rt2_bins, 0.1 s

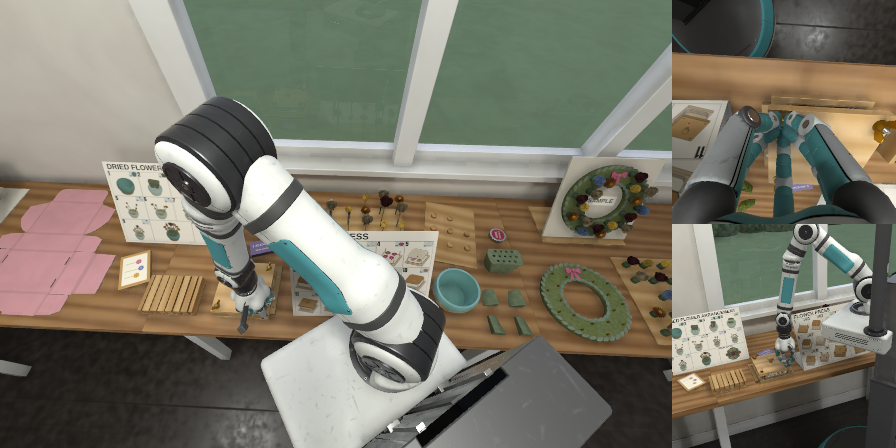R 387 189 78, 1 0 -100, 100 9 1, 2, tips 0 -15 146, 8 -4 147, 3 3 144, -5 7 147, -12 -4 144. Base. Camera 4 151 943, 49 -30 -82, -52 -86 0

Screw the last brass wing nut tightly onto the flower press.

0 128 127 128 128 128 90 235 128 127 129 130 127 130 130 129 129 128 130 129 126 127 130 128 128 128
